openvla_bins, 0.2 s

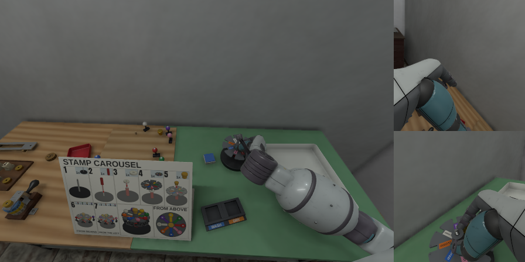R 197 62 731, -36 8 93, 85 -37 36, 11, tips 23 37 153, 24 81 154, 9 56 79. L -590 -80 249, 42 -1 91, 86 33 -39, 83, tips 21 14 152, 22 -126 154, 8 -54 93. Base. Head -13 45. Camera 678, 0 -71 -71

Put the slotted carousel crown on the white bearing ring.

128 128 128 128 128 128 28 128 126 128 128 130 128 128 128 128 128 128 128 128 128 128 179 128 128 128 128 128 128 128 128 128 128 128 128 128 128
